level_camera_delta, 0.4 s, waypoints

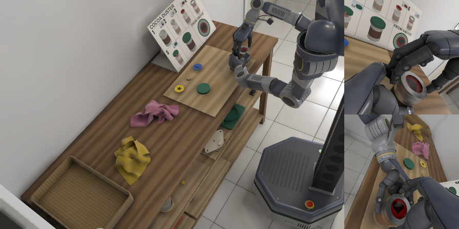R 199 1153 1313, 0 100 0, -78 0 -63, 73, tips 15 2 124, 24 90 125, 6 90 125, -10 40 66, -21 39 59. L 199 1192 1310, 56 34 75, 80 0 -60, 49, tips 15 -15 124, 23 -78 125, 6 -79 126, -10 -43 56, -22 -41 51. Base. Camera 2053, -12 77 62, 99 15 0

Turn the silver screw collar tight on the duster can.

R502500500499403500501t500501500i500501500m500501500r500500499l500500500 L500500500500500500485t502469493i499517497m500516496r500500500l500500500 B500500500
